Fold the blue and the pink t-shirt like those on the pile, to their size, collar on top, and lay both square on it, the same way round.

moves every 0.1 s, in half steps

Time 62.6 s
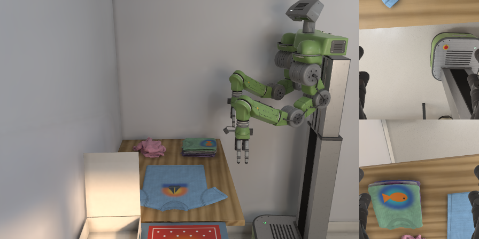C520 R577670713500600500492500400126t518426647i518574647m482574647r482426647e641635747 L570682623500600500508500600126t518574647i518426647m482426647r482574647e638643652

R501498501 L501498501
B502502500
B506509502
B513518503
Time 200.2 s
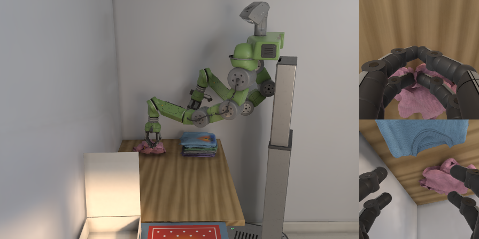C520 R514666745468594511468500405074t518455647i518545647m482545647r482455647e595655736 L454703706490599502401490508000t519503647i518494648m482488645r482504646e527648667

L500448480502500513500
L498446479503500514500
L498444479503500514500
L498442479503500514500
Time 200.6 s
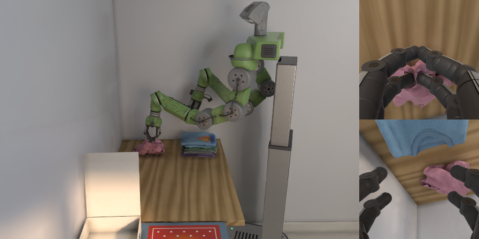C520 R514666745468594511468500405074t518455647i518545647m482545647r482455647e595655736 L453692702480598504402480508000t519503647i518494648m482488645r482504646e532649664

L498442479503500514500
L498440479503500514500
L498440479504500515500
L498438479503500517500
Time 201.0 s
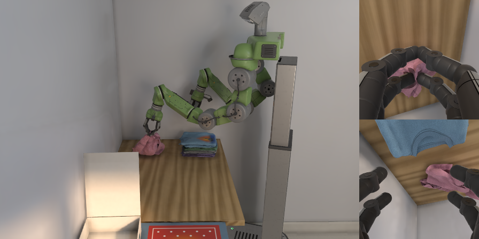C520 R514666745468594511468500405074t518455647i518545647m482545647r482455647e595655736 L452680698469595507405469507000t519503647i518494648m482488645r482504646e535649661

L500438477503500517500
L500436477503500517500
L500436477503500517500
L498434479503500517500
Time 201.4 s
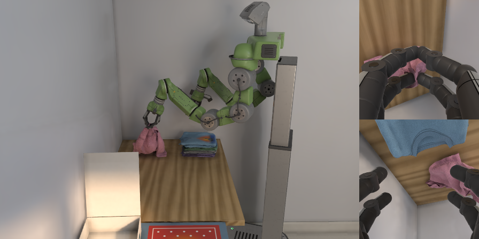C520 R514666745468594511468500405074t518455647i518545647m482545647r482455647e595655736 L451666693458590509410457506000t519503647i518494648m482488645r482504646e538649658

L500434480503500517500
L500436480503500517500
L501436479503500517500
L501434479503498517500
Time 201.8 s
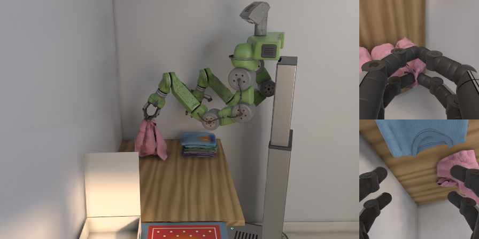C520 R514666745468594511468500405074t518455647i518545647m482545647r482455647e595655736 L450653689447584511416446505000t519503647i518494648m482488645r482504646e539647657

L501434482503498517500
L501436482502500516500e493494499
L501436482503500517500e493494499
L500436483503500517500e494492497
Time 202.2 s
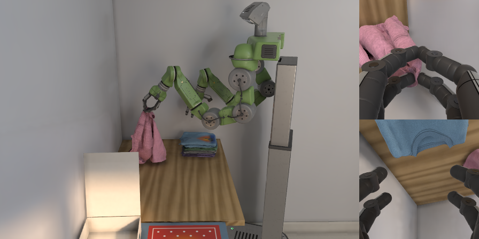C520 R514666745468594511468500405074t518455647i518545647m482545647r482455647e595655736 L450639685438577513423437503000t519503647i518494648m482488645r482504646e538646656

L500436483503500517500e494490497
L501438482502500516500e491490497
L503440483502500516500e490492499
L503440486502500516500e490490499
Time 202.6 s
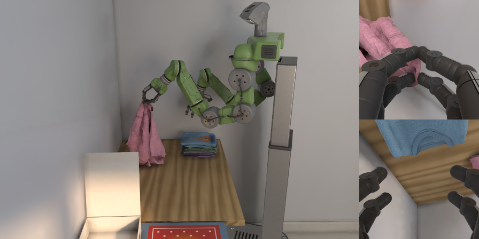C520 R514666745468594511468500405074t518455647i518545647m482545647r482455647e595655736 L449627682429569514430428502000t519503647i518494648m482488645r482504646e537644656

L503440486503500517500e490490499
L501442484503498517500e490490499
L501446484503498514500e490488499
Re500498500 L501446487503500514500e486488500
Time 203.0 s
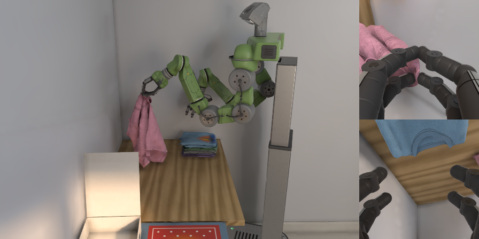C520 R514666745468594511468500405074t518455647i518545647m482545647r482455647e595655736 L449615679422561515439421500000t519503647i518494648m482488645r482504646e535642656

L501448487502500513500
L503452489502500513500
L503452489502500513500
L503454489502500513500
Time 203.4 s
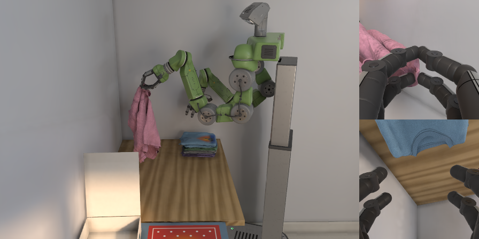C520 R514666745468594511468500405074t518455647i518545647m482545647r482455647e595655736 L449604676417553516446416500000t519503647i518494648m482488645r482504646e533640656

L501454490502500513500
L501458490503500511500
L503460491503500511500
L503464491502500510500
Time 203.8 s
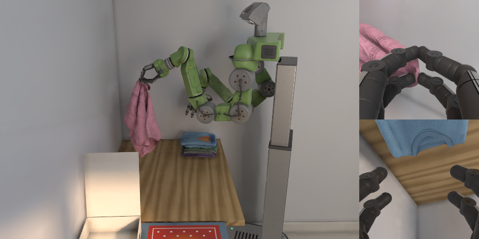C520 R514666745468594511468500405074t518455647i518545647m482545647r482455647e595655736 L448595674413546516453412498000t519503647i518494648m482488645r482504646e531637655

L503466491502500510500
L501468493500500508500
L503470494502500507500
L503472494502500507500
